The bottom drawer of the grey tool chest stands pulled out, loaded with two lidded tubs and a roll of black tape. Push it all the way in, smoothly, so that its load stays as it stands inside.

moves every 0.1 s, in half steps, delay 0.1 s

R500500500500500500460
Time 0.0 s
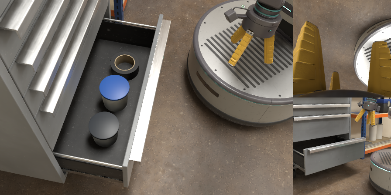C558 R574676395488597479472517595101e582550410

R497504497498500500460
R489508494498498502460
R474520486492498507500
R458536475490496510460
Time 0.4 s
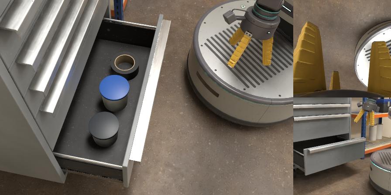C558 R572677394487597478471518594096e581551409

R446548468487494514460
R439554468484494517460
R438558474484494519460
R437560480483494521460
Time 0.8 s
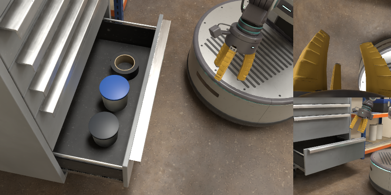C558 R561688387477592467466524591065e573564404

R435562488485494523460
R438564495484494525460
R440564503486494528460
R444562512488496528465
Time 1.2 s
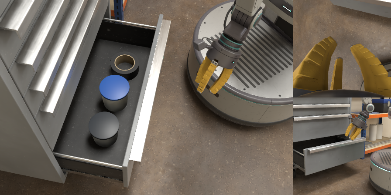C558 R548702384464582456457527586030e562584401

R451558520488496528500
R457554528489498530500
R467548532492498529500
R477540532493498525500
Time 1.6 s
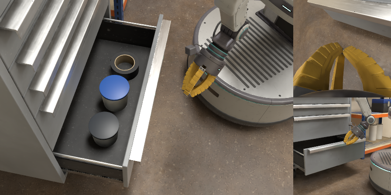C558 R538715389449569449449523583001e554607403

R486528526496500518500
R492516519497500512500
hold
R499502506
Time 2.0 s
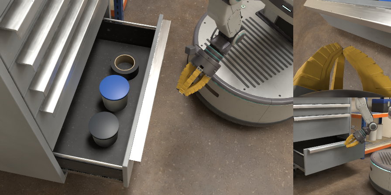C558 R535720393441561447446519582001e551621408

R498500502
hold
hold
hold
R491500502500502500500
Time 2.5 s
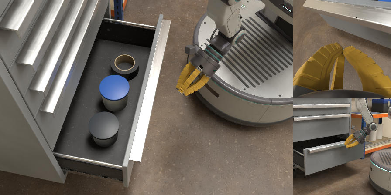C558 R535720393441561447446519582001e551622408

R483502504500504500500
R474506505500506500500
R468508505498506502500
R465508509498508502500
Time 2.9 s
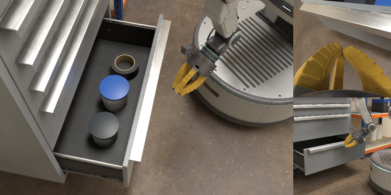C558 R531721394439561449449519584001e550622409

R467510509500506500500
R468508507500506500500
R468506507500506502500
R468504507500506502500
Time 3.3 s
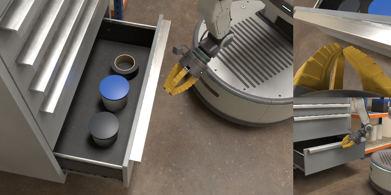C558 R523723395436560452453520586001e547623413

R467502509500506500500
R463498508498506502500
R461500510498508502500
R448500511498508502500
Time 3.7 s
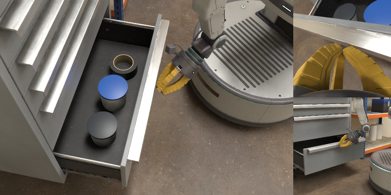C558 R517724397433559454457520588001e545623416

R444500512500510502500
R437500515500510502500
R433502516498510502500
R429502517497512503500
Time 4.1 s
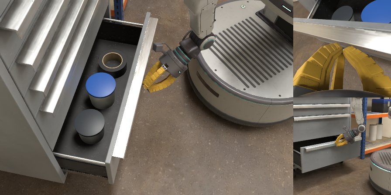C558 R505724399430558458462520590001e542622420

R429502517497510503500
R431502518499510504500
R431502518499510504500
R431502518500510502500
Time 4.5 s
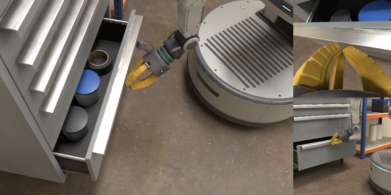C558 R490724401426555463468520593001e539624426

R433502518500508502500
R439502515499508504500
R448502515497506503500
R454502513498506502500
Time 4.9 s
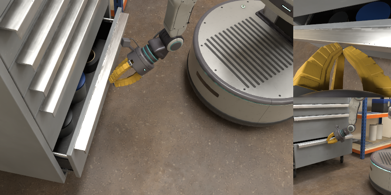C558 R476724404422553466473520594001e538626430

R461502510500504502500
R467502509500504502500
R474502509
R478500507
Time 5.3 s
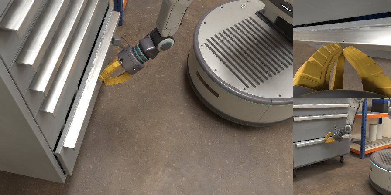C558 R469724406421552468476521595001e537630433

R480500506500502502500
R485500503
R489500502
R494500501
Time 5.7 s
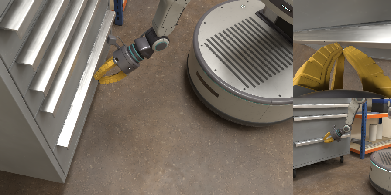C558 R465725407420552469477520595001e537632435

R498500502
hold
hold
R513500499498500500540
R530496494500498498540
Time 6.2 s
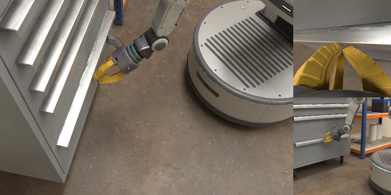C558 R464725407420552469477520595001e537632435

R556488488500494498540
R573480485501492496540
R579470484501492496540
R577460484501490496540
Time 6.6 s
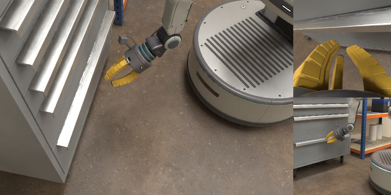C558 R477721405423554466473521594021e537625431

R575452484503490497540
R569448484502490498540
R560448487500492498540
R550452488500494498540
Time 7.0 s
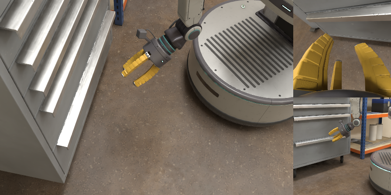C558 R493711402426556462467520592055e538612426

R537458490500494498540
R528468494500496498532
R517480496
R509490496
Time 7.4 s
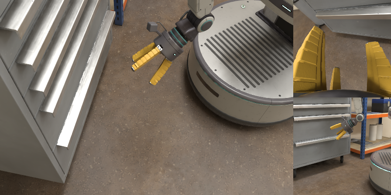C558 R500703400428557460465520591089e540602422

hold
hold
hold
R500500500500500500500
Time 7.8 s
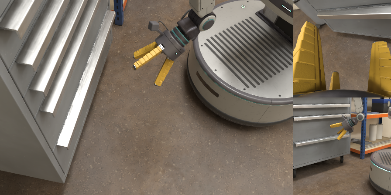C558 R501702400429557459464520591100e540601422

hold
hold
hold
hold
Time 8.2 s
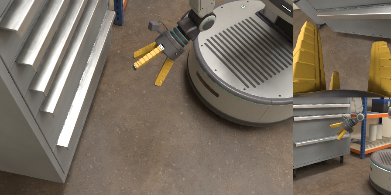C558 R501702400429557459464520591100e540601422

hold
hold
hold
hold
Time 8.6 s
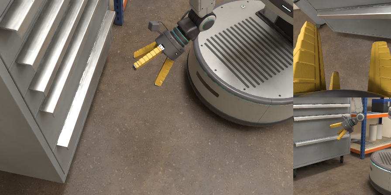C558 R501702400429557459464520591100e540601422

done
